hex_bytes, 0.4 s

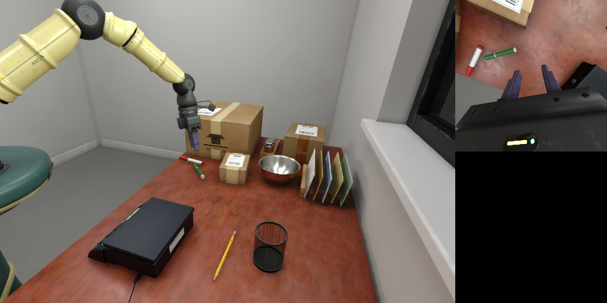R -115 353 807, 14 99 -5, 38 -10 -92, 42. Camera 527, 1 42 91, 100 -2 0

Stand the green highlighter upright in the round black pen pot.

8867758D78C2731B809E2
